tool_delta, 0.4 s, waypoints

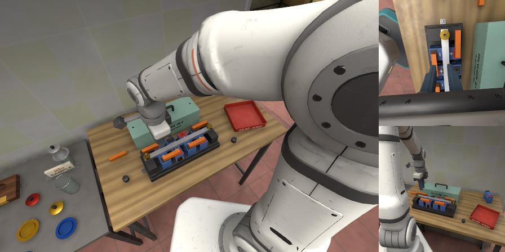R -98 487 312, -1 100 1, -52 -1 86, 20. Base. Head 8 53. Camera 1410, 0 79 61, 100 0 0

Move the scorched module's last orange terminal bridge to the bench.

R475479541501499500500 B500500500 E499500
